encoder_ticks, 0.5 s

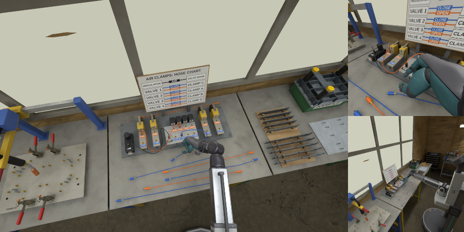R joints 12 92 203 47 -71 -18, 796 14 152, -14 60 -79, 98 21 -1, 6, tips 15 30 122, 15 65 123, 7 36 87, -9 32 78, -18 32 70. Torso joints 633. Base. Camera 493 103 1165, 47 -7 -88, -19 -98 -2
2185,3090,203,2585,1239,1838,6,15,30,122,15,65,123,7,36,87,-9,32,78,-18,32,70,633,0,0,2048

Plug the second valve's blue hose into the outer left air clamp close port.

2178,3003,252,2666,1111,1650,6,15,30,122,15,65,123,7,36,87,-9,32,78,-17,32,71,633,0,0,2048
